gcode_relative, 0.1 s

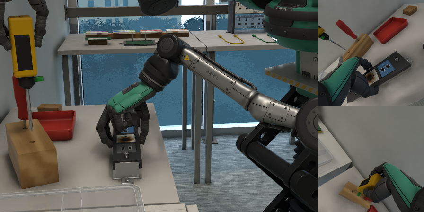R 663 -8 269, -1 0 -100, 99 11 -1, 35, tips 18 21 124, 20 72 126, 3 71 125, -13 70 121, -28 67 109. L 467 -42 39, -1 0 -100, -97 24 0, 51, tips 15 -14 124, 24 -80 125, 6 -80 125, -10 -42 56, -22 -42 51. Base. Camera 690 822 394, -31 -90 -30, -94 33 -1

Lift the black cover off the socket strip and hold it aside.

T1 G91 G1 X0.0 Y0.0 Z0.0 A0.0 B0.0 C0.0 S20.0
T2 G91 G1 X0.1 Y0.3 Z1.9 A0.0 B0.0 C0.0 S35.9
